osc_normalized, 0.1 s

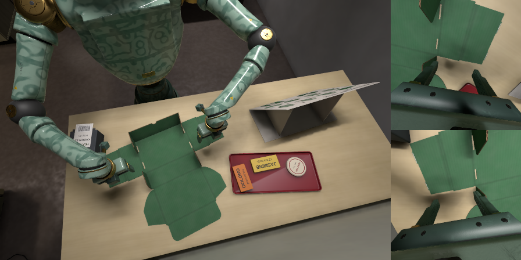R 519 -229 100, 0 5 -100, -10 99 5, 82. L 486 163 100, 1 -5 -100, -8 99 -6, 82. Base. Camera 724 -5 853, -35 15 -92, 35 94 2

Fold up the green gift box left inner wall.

[-0.072, -0.070, -0.090, 0.000, 0.000, 0.000, -0.98, -0.092, 0.056, -0.090, 0.000, 0.000, 0.000, -0.98, 0.000, 0.000, 0.000]
